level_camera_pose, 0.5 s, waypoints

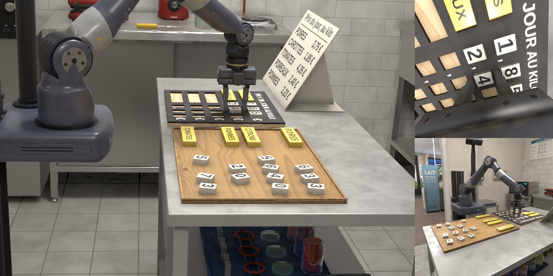R 106 561 2011, 0 100 0, 100 0 9, 46. Base. Camera 594, 1 31 95, 100 -4 0
R526640753500600500600500509046 B500500500

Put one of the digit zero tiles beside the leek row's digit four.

R526634745500600500599500511046
